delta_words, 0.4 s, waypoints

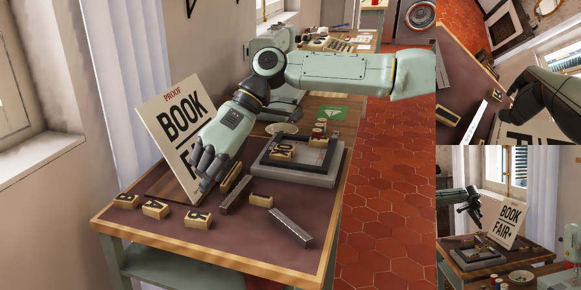R -36 399 644, -38 92 12, -49 -9 -86, 24, tips 20 26 149, 20 86 150, 8 52 90, -13 48 80. Base. Camera 484, -3 44 90, 100 6 0

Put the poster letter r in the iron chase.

R left 29 down 28 near 34 tipaway 6 ccw 12 tipleft 1 close 1t500500500i500500500m500500500r500500500 B500500500
